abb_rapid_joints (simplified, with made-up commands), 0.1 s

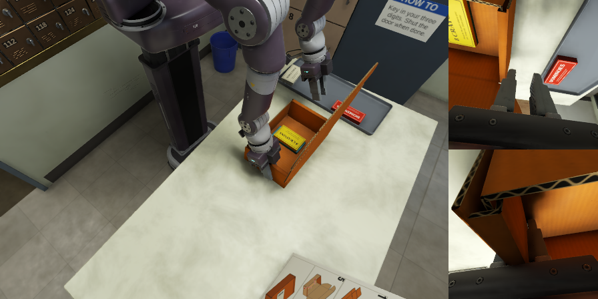R joints -11 71 31 80 9 -27 1, 472 -123 824, 42 1 -91, -3 100 0, 17. L joints -5 40 50 96 4 -35 2, 432 169 927, 47 0 -88, -3 100 -1, 24. Torso joints 889. Base. Camera 591 -452 1519, -36 36 -86, 73 69 -1
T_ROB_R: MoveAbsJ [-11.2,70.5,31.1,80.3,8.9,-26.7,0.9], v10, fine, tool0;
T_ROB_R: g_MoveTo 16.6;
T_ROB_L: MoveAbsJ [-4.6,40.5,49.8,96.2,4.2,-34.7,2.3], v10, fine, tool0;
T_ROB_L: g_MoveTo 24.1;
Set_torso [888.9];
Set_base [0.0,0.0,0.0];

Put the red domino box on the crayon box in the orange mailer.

T_ROB_R: MoveAbsJ [-11.3,70.8,31.4,80.1,9.0,-28.0,0.9], v20, fine, tool0;
T_ROB_R: g_MoveTo 9.8;
T_ROB_L: MoveAbsJ [4.9,41.9,49.3,94.5,-2.3,-33.9,-0.6], v400, fine, tool0;
